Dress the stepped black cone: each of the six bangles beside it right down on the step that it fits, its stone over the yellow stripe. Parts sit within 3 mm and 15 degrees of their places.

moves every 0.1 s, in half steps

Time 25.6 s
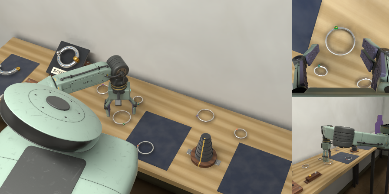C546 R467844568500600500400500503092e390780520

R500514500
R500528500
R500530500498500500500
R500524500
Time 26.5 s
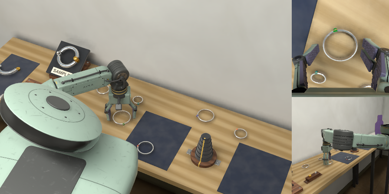C546 R467850568500600500400500503092e390784521

R500500500500500500460
R500500500500500500460
R500500500500500500460
R500500500500500500460
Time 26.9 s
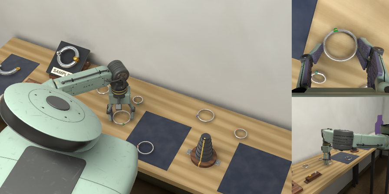C546 R467850568500600500400500503076e390784521

R500500500500500500490
R500500500500500500490
R500500500500500500490
hold
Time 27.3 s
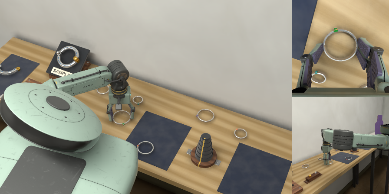C546 R467850568500600500400500503075e390784521

hold
R500490500500502500500
R500472500500506500500
R513454491500510500500e508474499
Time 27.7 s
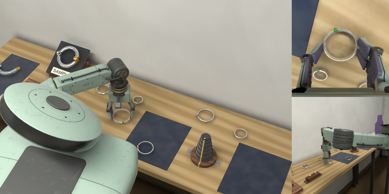C546 R467847568500600500400500506075e390783521

R540444475500514500500e521466506
R563444459500518500500e533468515
R574450452500520500500e540474521
R578456449500518500500e546474522
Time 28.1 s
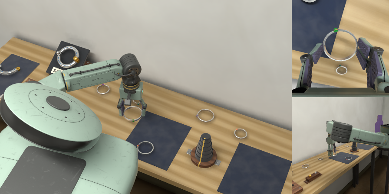C546 R481834559500600500402500520075e396776524

R578460449498518500500e552474524
R582460447498518500500e556478525
R582460447500518498500e558478523
R578464447500518498500e558478519
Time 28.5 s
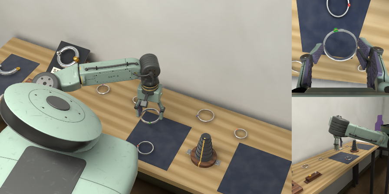C546 R499826548500600500406500533075e409771529

R580464447500518500500e566476519
R582466447500518500500e574482520
R584466445500518498500e581510529
R582468447500518498500
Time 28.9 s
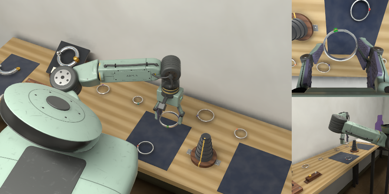C546 R517818536500600500411500546075e425768534

R584472447498518500500
R584478445500518500500
R586486445500518500500
R582494447500518498500e584492497
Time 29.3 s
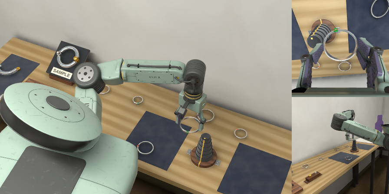C546 R536814524499600500418499558075e445767536

R574502452500518498500e574494494
R557504461500518498500e558500495
R534506477500514498500
R519506488500508498500
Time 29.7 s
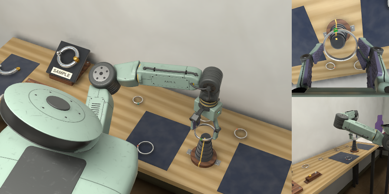C546 R546815517500600500425500566075e458766535

R510502495
hold
R500500500
hold
hold
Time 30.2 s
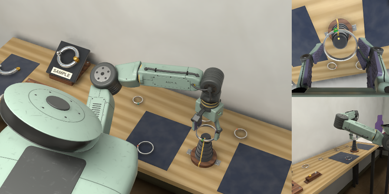C546 R547815516500600500426500567075e460767535

R500518498
R498540496
R500566498
R500584500e499534512
